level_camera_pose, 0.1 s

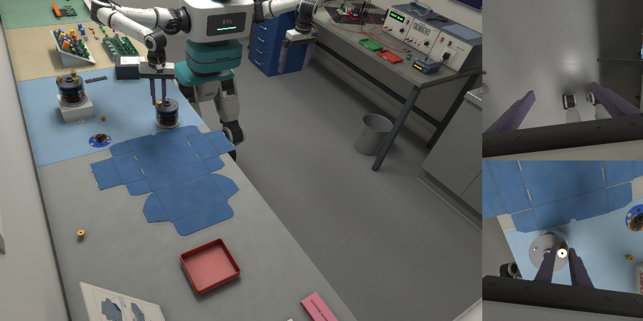R -244 829 1206, 0 100 0, -99 0 -14, 27. L 315 713 1400, 0 100 0, -86 0 -50, 128. Base. Camera 948, 8 68 73, 99 -11 0
R439707552500600500401500486027 L579678600500600500414500450128 B500500500

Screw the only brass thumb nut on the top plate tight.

R439707552500600500408500460013
